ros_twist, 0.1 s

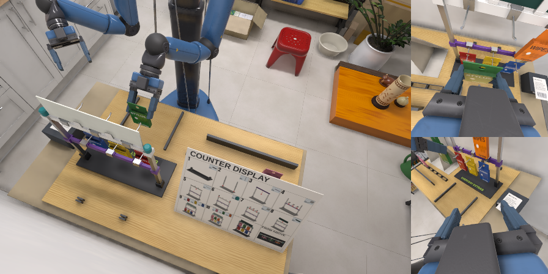R 416 -313 1112, 66 50 -56, 61 -79 0, 94. L 584 -4 1117, 79 -12 -61, -16 -99 -1, 65. Base. Camera 985 257 1763, -48 -4 -88, -18 98 5

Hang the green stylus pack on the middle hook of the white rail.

right_twist: {linear: {x: 0.000, y: 0.000, z: 0.000}, angular: {x: 0.00, y: 0.00, z: 0.00}}
right_gripper: {position: 0.094}
left_twist: {linear: {x: 0.035, y: -0.142, z: 0.069}, angular: {x: 0.00, y: 0.00, z: 0.00}}
left_gripper: {position: 0.063}
cmd_vel: {linear: {x: 0.000, y: 0.000}, angular: {z: 0.00}}
